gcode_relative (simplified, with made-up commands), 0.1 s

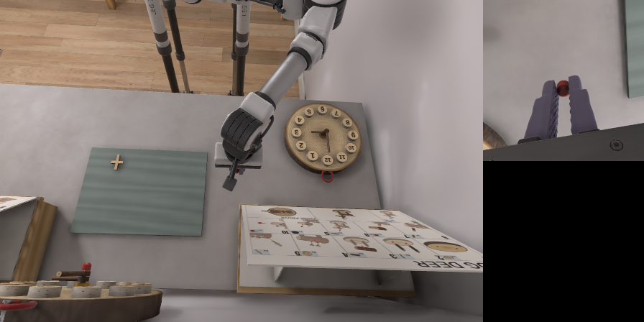R 716 105 880, -1 -1 -100, -7 -100 1, 13. Base. Camera 970 70 1558, -38 7 -92, 5 100 5

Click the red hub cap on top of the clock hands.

G91 G1 X-11.5 Y24.7 Z0.8 A0.0 B0.0 C0.0 S0.0
